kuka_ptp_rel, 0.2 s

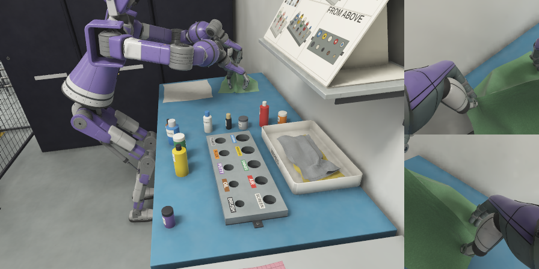R joints 113 30 -96 90 -135 70 -100, 628 -87 25, 0 0 -100, 99 -15 0, 48, tips 15 15 125, 21 78 125, 4 78 125, -13 78 121. L joints 96 24 -57 86 36 -82 47, 652 80 87, 1 0 -100, -100 3 -1, 0, tips 13 -38 124, 17 -51 125, 4 -49 124, -12 -47 122. Torso joints 357. Base. Camera 356 -1449 597, 4 85 -52, 99 -10 -8

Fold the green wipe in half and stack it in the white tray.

R: PTP_REL {A1 -0.25, A2 -0.14, A3 -0.12, A4 -0.25, A5 -0.24, A6 -0.23, A7 0.12}
R: GRIP(48.4)
L: GRIP(0.6)
